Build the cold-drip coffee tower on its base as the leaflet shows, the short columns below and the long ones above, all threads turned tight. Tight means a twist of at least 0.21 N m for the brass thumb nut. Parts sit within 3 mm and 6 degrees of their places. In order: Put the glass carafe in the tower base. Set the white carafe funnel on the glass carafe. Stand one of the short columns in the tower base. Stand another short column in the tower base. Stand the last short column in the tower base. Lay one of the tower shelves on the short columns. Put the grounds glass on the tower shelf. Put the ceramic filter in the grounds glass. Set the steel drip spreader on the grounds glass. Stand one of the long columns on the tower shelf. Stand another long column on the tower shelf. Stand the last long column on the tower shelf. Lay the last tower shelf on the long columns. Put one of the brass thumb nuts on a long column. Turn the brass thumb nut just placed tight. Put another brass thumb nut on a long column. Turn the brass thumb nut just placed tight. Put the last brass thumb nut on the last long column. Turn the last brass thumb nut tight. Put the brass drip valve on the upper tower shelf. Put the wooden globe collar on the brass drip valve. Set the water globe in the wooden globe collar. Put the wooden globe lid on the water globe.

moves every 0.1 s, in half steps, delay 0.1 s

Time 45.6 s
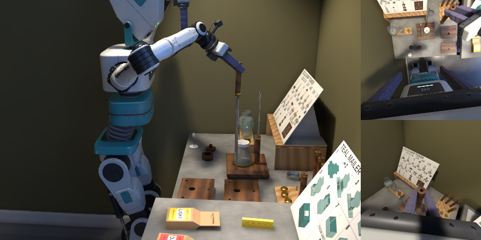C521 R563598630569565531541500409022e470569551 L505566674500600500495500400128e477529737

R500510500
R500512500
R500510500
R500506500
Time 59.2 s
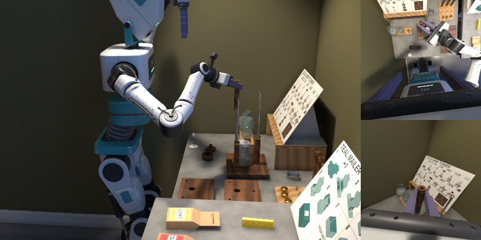C521 R566630665570543557564500423023e488634566 L505566674500600500495500400128e477529737

R499596498e464538493
R500596500e466534496
R500596500e466536499
R499596498e467536503
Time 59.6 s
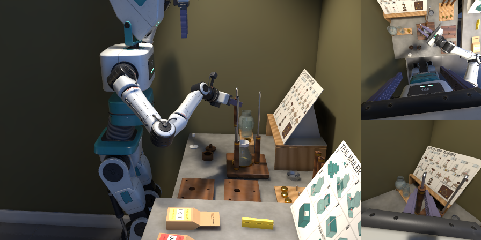C521 R566651665570543557563500423023e480642565 L505566674500600500495500400128e477529737

R499598498e467536506
R500596500e469534509
R500594500e473530511
R500588500
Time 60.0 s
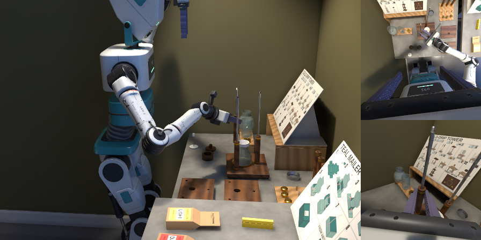C521 R566672665570543557564500423023e473650567 L505566674500600500495500400128e477529737

R499572498
R499554498e475532520
R499538498e478528520
R500526500
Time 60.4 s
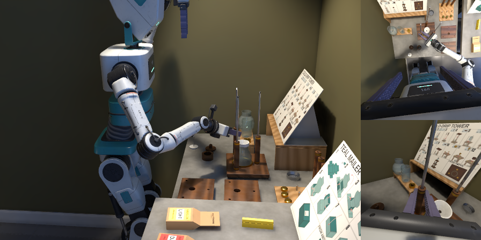C521 R566685665570543557564500423023e467656571 L505566674500600500495500400128e477529737

R500514500
hold
R499502498
hold
R499502498500500500514
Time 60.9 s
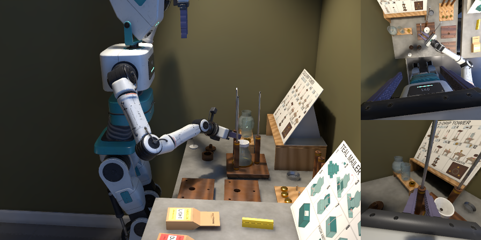C521 R566686665570543557563500423023e467657571 L505566674500600500495500400128e477529737

hold
R500502500
hold
hold
